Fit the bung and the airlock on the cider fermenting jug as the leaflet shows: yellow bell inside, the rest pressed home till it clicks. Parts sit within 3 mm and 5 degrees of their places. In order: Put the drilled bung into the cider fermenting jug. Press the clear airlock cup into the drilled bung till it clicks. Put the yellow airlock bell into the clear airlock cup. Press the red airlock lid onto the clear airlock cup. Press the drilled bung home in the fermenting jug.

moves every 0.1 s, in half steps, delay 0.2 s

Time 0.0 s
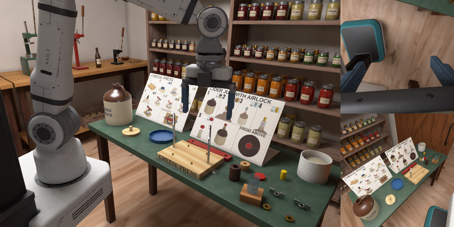C521 R525558404501600500591499459110e437473412

hold
B503500499
B512500496
B523500491
B533499485
B541499480
B547499477
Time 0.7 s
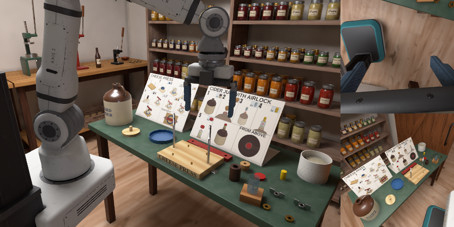C521 R529558410501600501591499458110e440473419

B550499476
R500500500 B549499475
B545499475
B537499477
B527498482
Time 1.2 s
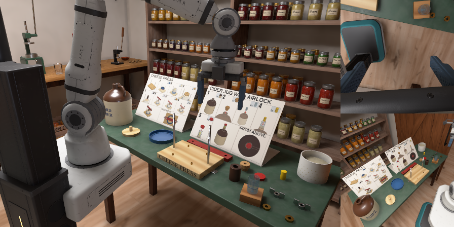C521 R540558426501600500588499453110e452473439

B516498488
R499500497
hold
hold
hold
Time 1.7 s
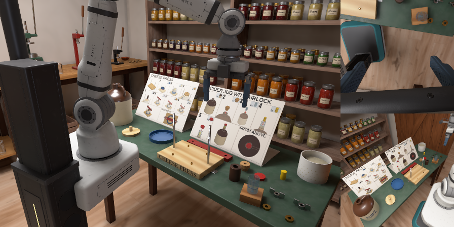C521 R543558429501600500587499450110e455473445

hold
hold
R508510509500498500460 B500500500
R518524523500496500460
R532542538500490500460
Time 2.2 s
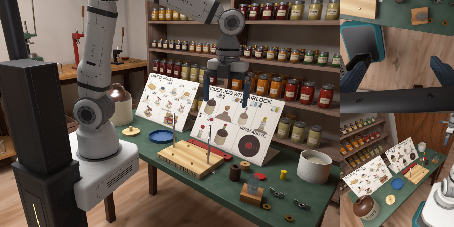C521 R543559429501600500587499450110e456473445

R542556547500486500500
R549568556500482500461
R556574562500478500500
R555578564500474500500
R553578563501472498500
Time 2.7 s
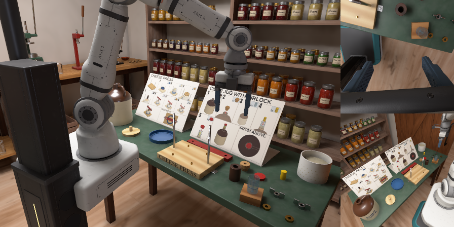C521 R554574442500600500593500462073e470477447

R552580561501472498500
R552580561502472501500
R553582559502472501500
R551584556500472500500
R548588553501472498500
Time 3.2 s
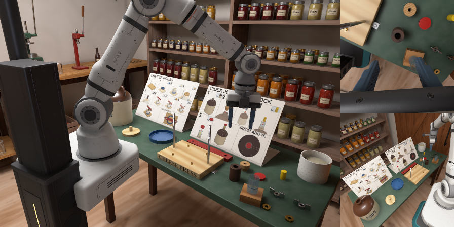C521 R567594458499600500599501486061e489486452

R544590552501474498500
R542592547501478498500
R537590541501482498500
R528582532500488500500
R517570520
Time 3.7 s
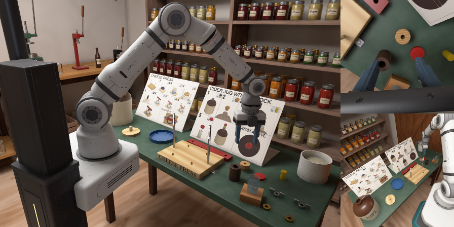C521 R578617470500600500600500507061e506501460

R510552509501498498500
R503536503
R501518503
hold
hold
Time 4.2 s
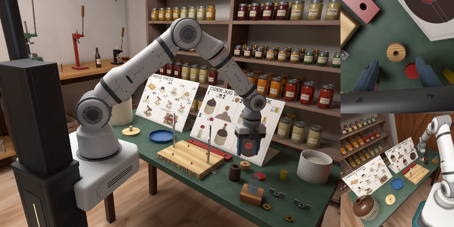C521 R581630473500600500600500510061e513509462

hold
hold
R500516500
R498534499
R498548499
R498548499
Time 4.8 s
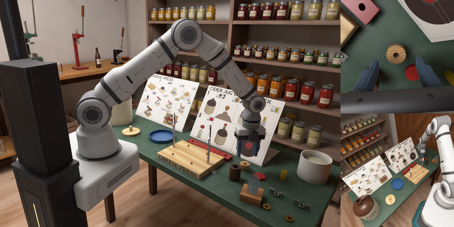C521 R581633474500600500600500510061e514511462

R498540499
R497530501
R500514500
R500504500
hold
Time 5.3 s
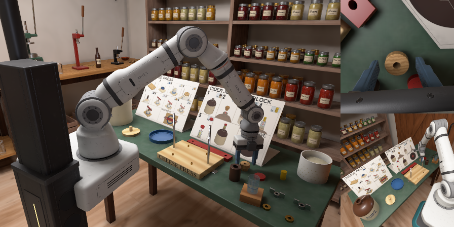C521 R580642474500600500600500510061e518516463

R498500499500500500466
hold
R500500500
hold
hold
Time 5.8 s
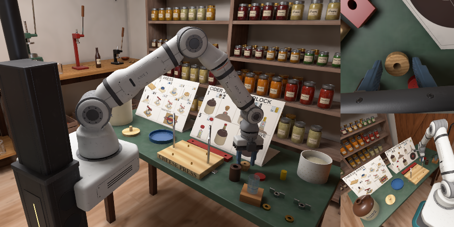C521 R580642473500600500600500510042e518516463

hold
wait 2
R499482502
R496464505
R480442517
R462430532
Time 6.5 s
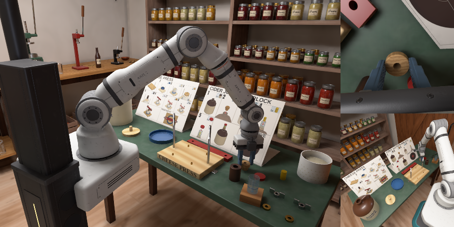C521 R580639474500600500600500510039e516514463

R443428547500498500500
R431434558499496502500
R425442564
R422448567499496502500
R419452569502496501500
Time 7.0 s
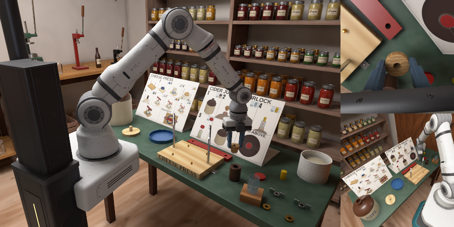C521 R566622486500600500599500511039e502499468

R417456570502496501500
R417458570500496500500
R416460572499496502500
R418462572499496502500
R418462572501496503500
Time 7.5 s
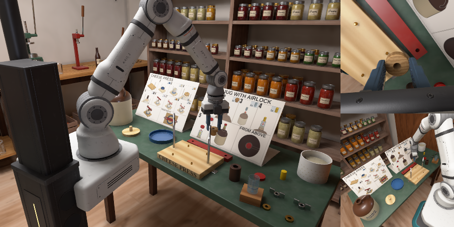C521 R545611504501600500599500515039e485488474

R416464572502494501500
R414466571
R416466572500496500500
R415468574499494502500
R417468574
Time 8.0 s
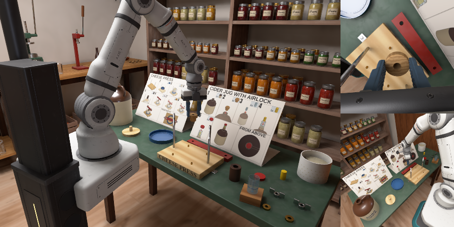C521 R523602522501600500598500519039e470481478

R415470574502494501500
R415468574502494501500
R414470573
R415470574500496500500
R417470574500494500500
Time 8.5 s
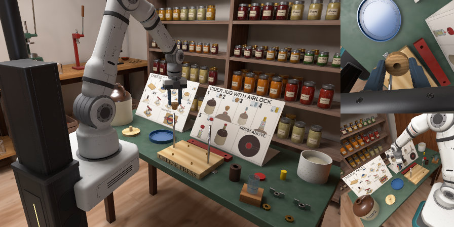C521 R501594540500600500597500523039e458478481

R415470574
R415472574501496503500
R415472576501494503500
R415472576
R415472576500496500500
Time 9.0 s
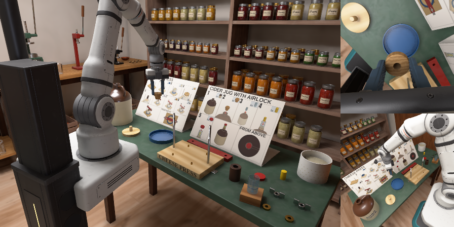C521 R479587559500600500596500528039e450479486

R415474574500496500500
R415474574
R414472573502496501500
R414472573502496501500
R414474573
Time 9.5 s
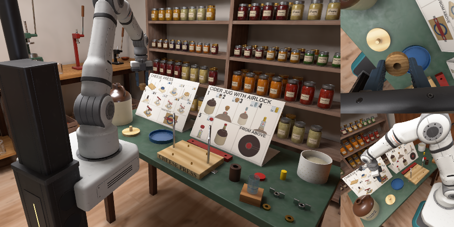C521 R457579578500600500595500531039e443482495

R415476576499496502500
R415478576
R415478574
R417480568
R428484561
